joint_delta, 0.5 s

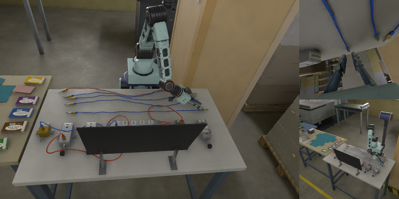R joints -3 27 13 131 86 47 27, 376 320 981, 0 82 -57, -100 -1 -1, 22. Torso joints 372. Base. Camera 1202 -153 1809, -72 14 -68, 11 99 9

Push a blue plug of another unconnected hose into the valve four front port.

R499550503495536491438500 B500500500
